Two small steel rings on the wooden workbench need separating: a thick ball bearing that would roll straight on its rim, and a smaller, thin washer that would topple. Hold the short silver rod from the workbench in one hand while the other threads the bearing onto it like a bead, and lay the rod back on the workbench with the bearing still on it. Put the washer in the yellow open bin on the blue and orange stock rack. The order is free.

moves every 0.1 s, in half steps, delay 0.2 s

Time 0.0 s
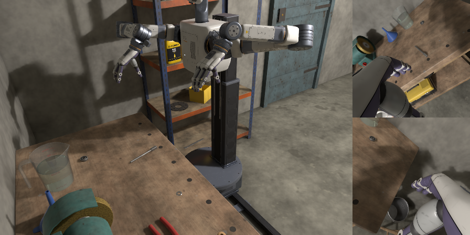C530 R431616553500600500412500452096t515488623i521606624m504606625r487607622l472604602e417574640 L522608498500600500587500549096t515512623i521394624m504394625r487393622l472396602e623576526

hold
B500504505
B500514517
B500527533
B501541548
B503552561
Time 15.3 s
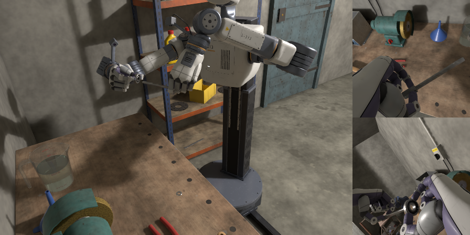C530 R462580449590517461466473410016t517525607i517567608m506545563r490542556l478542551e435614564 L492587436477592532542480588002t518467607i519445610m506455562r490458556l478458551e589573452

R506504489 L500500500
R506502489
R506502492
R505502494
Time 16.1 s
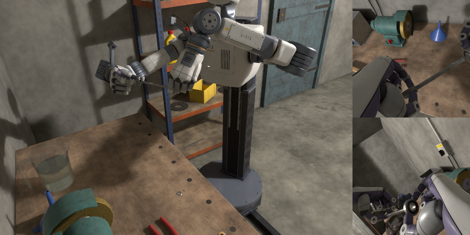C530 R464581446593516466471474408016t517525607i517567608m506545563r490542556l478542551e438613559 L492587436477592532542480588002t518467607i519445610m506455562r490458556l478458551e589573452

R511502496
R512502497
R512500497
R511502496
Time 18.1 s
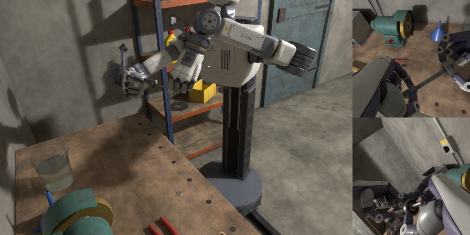C530 R475583442593516466471474408016t517525607i517567608m506545563r490542556l478542551e441615556 L492587436477592532542480589002t518467607i519445610m506455562r490457556l478458551e589573452

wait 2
Rt500507498i501493498
Rt499500500i500499500
Rt500498500i500502500
Rt500495500i500504500
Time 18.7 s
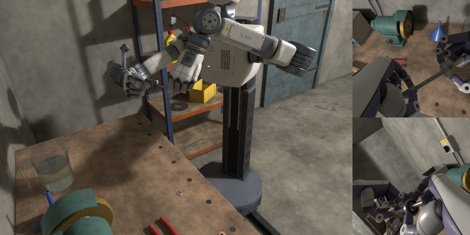C530 R476583441593516466471474408016t517525607i517567608m506545563r490542556l478542551e441615556 L492587436477592532542480589002t518467607i519445610m506455562r490457556l478458551e589573452

Rt498490501i499511499m500500502r500499502l500499501
Rt499491500m500499506r500497503l501497503
Rt499496499m500500506r500499506l501498505
Rt500500499m500500506r500500504
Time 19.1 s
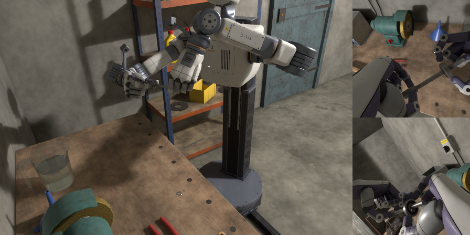C530 R476583441593516466471474408024t516519608i517572608m506545564r490542557l478541551e441615556 L492587436477592532542480589002t518467607i519445610m506455562r490457556l478458551e589573452

R495498503m500499505r500499503l500500502
R481496508i500499500m500499504r500500502l500500502
R464494513r500500502
R446490516m500500501r500500502
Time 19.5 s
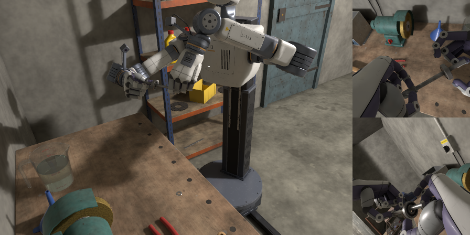C530 R475583442593517466471474408031t516516607i516579608m506544572r490540562l479539556e441615556 L492587436477592532542480588002t517467607i519445610m506455562r490457556l478458551e589573452

R430488524r500500502l501500502
R417488531502500501500r500500502e480480520
R414502542505500509500l500500502e472476532 L498506503500498500500
R426524549510504520500l500500501 L494516508498494499500
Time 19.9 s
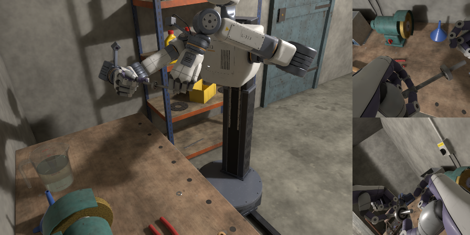C530 R466582445593517466471474408030t516516607i516578608m506543574r490540565l479539558e439614558 L492587436477592532542480588002t517467607i519445610m506455562r490457556l478458551e589573452

R442544554516506528500 L488530516497488500500
R455552557520508533500 L483540522496484499500
R464554556518508535500 L478554528496478499500
R468556554518508535500 L473568535494472498500
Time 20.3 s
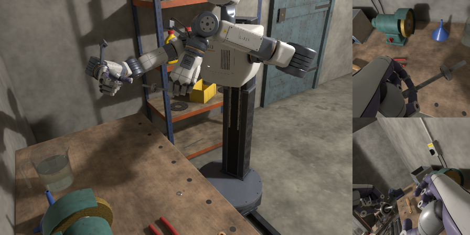C530 R450586455589530465471477407030t516516607i516578608m506543574r490540566l479539559e433610567 L491590437476592530538480590002t517467607i519445610m506455562r490457556l478458551e589574452

R468556551520506533500 L469580539493468499500
R468556551521506535500 L468584541493466499500e462518503
R468556551520506536500 L467588542494466498500e449520506
R468556554520508536500 L464588546494464498500e439524510
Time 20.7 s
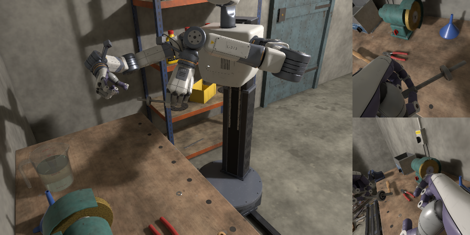C530 R442599466577555466471483406030t516516607i516578608m506543574r490540566l479539560e427607580 L485604444472594521520484597002t517467607i519445610m506455562r490457556l478458551e584578452

R466558552518508535500 L464588546491464498500e426528516
R466560552518508535500 L463590544491464498500e425530520
R468558551518506535500 L464588543493464499500
R469558549520508533500 L464588543493464499500
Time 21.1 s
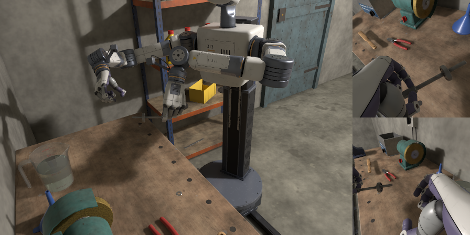C530 R435611477559576472469489406030t516516607i516578608m506543574r490540566l479539560e424603591 L478622452469595509495489599002t517467607i519445610m506455562r490457556l478458551e572583454

R469558549520508533500 L464586543493464499500
R470558550521508535500 L463588544491464498500
R470558550520506536500 L464586543491464498500e419546554
R469558549518506535500 L468586541494466498500
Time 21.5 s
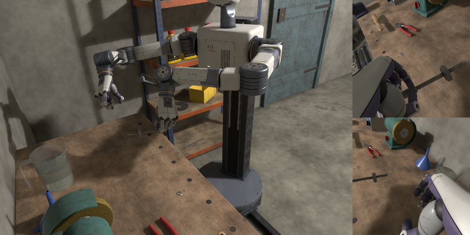C530 R428624488537591481466494406030t516516607i516578608m506543574r490540566l479539560e423601600 L471641461469595496470494595002t517467607i519445610m506455562r490457556l478458551e556592460

R470556548518508532500 L474576533496474499500
R476548540516506528500 L483562522496484499500
R484538530513504523500 L493546509497492500500e484538523
R487528523510504516500 L499534502e500534510
